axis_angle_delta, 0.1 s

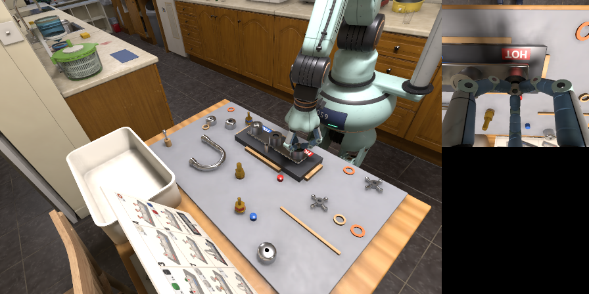R 402 82 947, 3 -2 -100, 49 87 0, 15, tips 0 -16 132, 14 7 132, -13 7 132. Base. Camera 896 406 1472, -41 -63 -66, -77 62 -12

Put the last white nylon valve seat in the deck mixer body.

position: 0.0 0.0 -0.3; rotation: -0.22 -0.87 0.44 0.1; gripper: 0.0; thumb: 0.0 0.2 -0.1; index: -0.3 -0.1 -0.2; middle: 0.3 -0.1 -0.2
base: 0.0 0.0 0.0
